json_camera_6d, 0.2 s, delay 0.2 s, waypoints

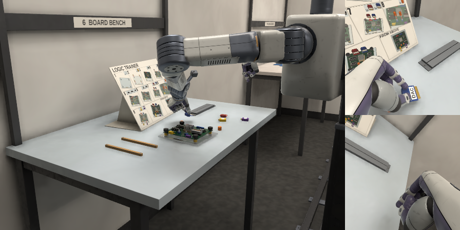R 394 -183 1663, 1 96 27, -75 -17 64, 0, tips 21 45 80, 17 48 124, 6 44 74, -10 40 66, -23 39 60. L 65 -19 1476, 48 67 57, 61 22 -77, 2, tips 14 -33 125, 17 -56 126, 6 -45 63, -10 -43 56, -22 -42 51. Base. Camera 433, 0 -96 -27
{"right": {"position": [0.394, -0.183, 1.663], "rotation": [-0.659, 0.204, -0.724, -0.752, -0.171, 0.637], "gripper": 0.000, "thumb": [0.021, 0.045, 0.080], "index": [0.017, 0.048, 0.124], "middle": [0.006, 0.044, 0.074], "ring": [-0.010, 0.040, 0.066], "little": [-0.023, 0.039, 0.060]}, "left": {"position": [0.065, -0.019, 1.476], "rotation": [0.634, -0.712, 0.302, 0.607, 0.216, -0.765], "gripper": 0.002, "thumb": [0.014, -0.033, 0.125], "index": [0.017, -0.056, 0.126], "middle": [0.006, -0.045, 0.063], "ring": [-0.010, -0.043, 0.056], "little": [-0.022, -0.042, 0.051]}, "base": [0.000, 0.000, 0.000]}

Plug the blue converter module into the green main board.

{"right": {"position": [0.394, -0.182, 1.663], "rotation": [-0.659, 0.203, -0.724, -0.752, -0.171, 0.636], "gripper": 0.000, "thumb": [0.021, 0.044, 0.080], "index": [0.017, 0.048, 0.124], "middle": [0.006, 0.043, 0.075], "ring": [-0.010, 0.040, 0.067], "little": [-0.023, 0.038, 0.060]}, "left": {"position": [0.065, -0.022, 1.474], "rotation": [0.695, -0.667, 0.270, 0.535, 0.228, -0.814], "gripper": 0.000, "thumb": [0.017, -0.053, 0.117], "index": [0.020, -0.036, 0.117], "middle": [0.006, -0.045, 0.063], "ring": [-0.010, -0.043, 0.056], "little": [-0.022, -0.042, 0.051]}, "base": [0.000, 0.000, 0.000]}
